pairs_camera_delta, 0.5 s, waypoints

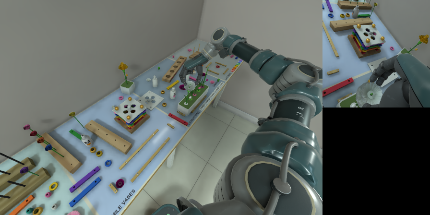R 142 -125 661, -2 77 64, -100 -3 1, 40, tips 16 13 125, 24 68 126, 6 69 126, -10 41 59, -21 41 54. Base. Head -34 49. Camera 633, 0 -66 -75

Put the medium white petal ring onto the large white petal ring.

position x=-1 y=+4 z=+4 grip=+10 thumb thumb_x=+0 thumb_y=-7 thumb_z=+0 index index_x=+0 index_y=+9 index_z=+0 middle middle_x=+0 middle_y=+9 middle_z=+0 ring ring_x=+0 ring_y=+0 ring_z=+0 little little_x=+0 little_y=+0 little_z=+1 | base forward=+0 left=-1 turn_left=+0.0
